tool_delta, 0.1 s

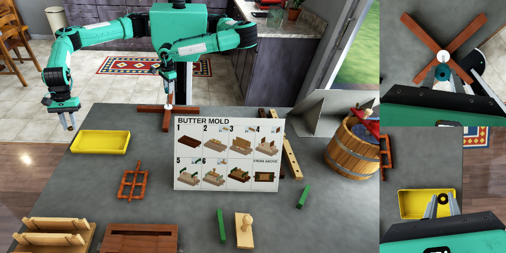R -487 620 703, 4 97 -25, -99 0 -14, 25. L -103 639 1038, 0 100 0, -56 0 83, 32. Base. Camera 787, 1 65 76, 100 -2 0

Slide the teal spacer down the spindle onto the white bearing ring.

R501499499500500500475 L503502506500501500490 B500500500
